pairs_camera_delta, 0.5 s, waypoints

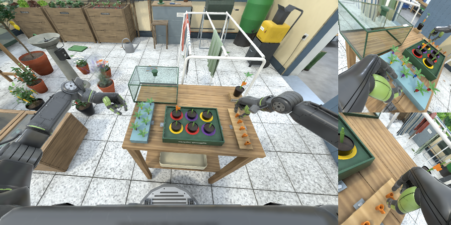R 364 4 639, 0 60 80, -28 -77 57, 10, tips 15 29 125, 15 65 126, 6 44 74, -10 40 66, -21 39 60. L -227 -9 594, 65 76 8, -57 55 -61, 10, tips 15 -29 124, 16 -64 125, 6 -43 75, -10 -40 66, -21 -39 60. Base. Head 0 52. Camera 549, 0 -62 -78

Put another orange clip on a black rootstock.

R: position x=-1 y=+8 z=+9 grip=-5 thumb thumb_x=+0 thumb_y=+6 thumb_z=+0 index index_x=+1 index_y=-6 index_z=+0 middle middle_x=+0 middle_y=+0 middle_z=+0 ring ring_x=+0 ring_y=+0 ring_z=-1 little little_x=+0 little_y=+0 little_z=+0 | L: position x=+0 y=+0 z=+0 rotation rx=+0.0 ry=+0.1 rz=+0.0 grip=+1 thumb thumb_x=+0 thumb_y=-1 thumb_z=+0 index index_x=+0 index_y=+0 index_z=+0 middle middle_x=+0 middle_y=+0 middle_z=+0 ring ring_x=+0 ring_y=+0 ring_z=+1 little little_x=+0 little_y=+0 little_z=+0 | base forward=+0 left=+0 turn_left=+0.0 | head pan=+0.1 tilt=-0.1
